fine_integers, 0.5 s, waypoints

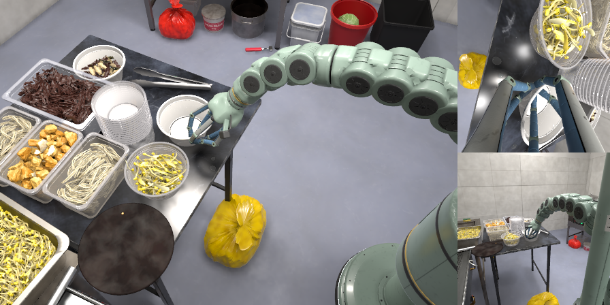R 510 607 50, 17 53 -83, 95 12 28, 4, tips 0 -4 192, 9 -3 192, 6 8 192, -6 8 192, -8 -3 195. Camera -115 715 905, 53 -18 -83, -31 -95 1
50993,60683,4994,-17789,-21820,-8093,361,0,-410,19194,904,-294,19217,574,790,19152,-596,821,19240,-837,-272,19543

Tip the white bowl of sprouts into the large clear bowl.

50664,60609,4877,-17801,-21803,-8044,3083,0,-1943,19123,2149,-741,19060,1668,2219,19079,-1589,2149,19058,-2114,-730,19184
